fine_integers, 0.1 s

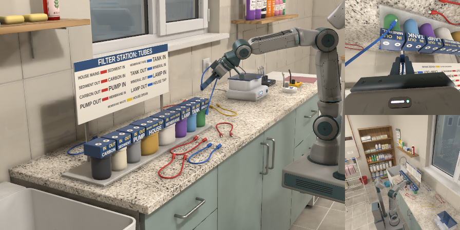R 491 341 1109, 62 34 -71, -48 88 0, 13. Base. Camera -689 1969 1523, 62 -74 -26, -77 -64 -2
49088,34067,110887,-5865,22952,2415,1260,0,0,0

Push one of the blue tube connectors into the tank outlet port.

49126,33984,110837,-5899,22936,2442,0,7,0,0
